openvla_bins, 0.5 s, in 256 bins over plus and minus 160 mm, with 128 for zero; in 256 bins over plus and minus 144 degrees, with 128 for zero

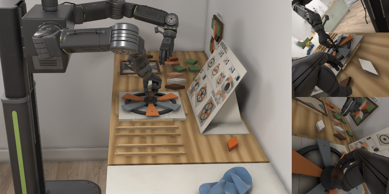R 21 -18 1810, -1 91 40, 67 -29 68, 25, tips 13 21 104, 20 58 105, 5 58 105, -9 34 54, -18 33 49. L 89 -178 2032, -1 92 39, 28 -37 89, 49, tips 13 -9 104, 20 -70 105, 6 -70 105, -9 -34 55, -18 -33 50. Base. Camera 787, 1 -91 -41

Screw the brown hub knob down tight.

128 128 129 128 153 139 29 128 130 128 128 127 128 128 127 128 128 128 126 128 128 125 128 128 128 128 128 128 156 128 128 128 128 128 128 128 128 128 128 128 128 128 128 128 128 128 128
